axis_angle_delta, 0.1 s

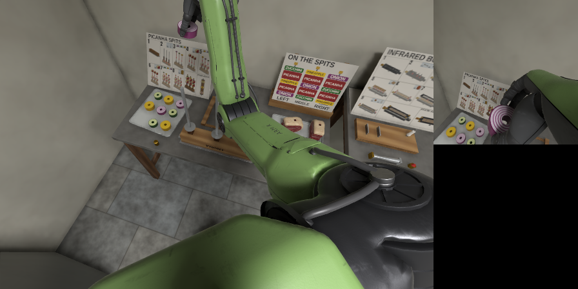R 650 -169 599, 28 37 -88, 80 -60 0, 47, tips 15 15 125, 24 77 125, 6 78 126, -10 41 61. Base. Camera 111 -27 893, 46 -20 -87, -40 -92 0

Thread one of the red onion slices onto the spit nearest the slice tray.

position: 0.0 0.0 0.2; gripper: 3.2; thumb: 0.1 0.2 0.0; index: 0.0 -0.1 0.0; middle: 0.0 -0.2 -0.1; ring: 0.0 -0.1 0.1
base: 0.0 0.0 0.0
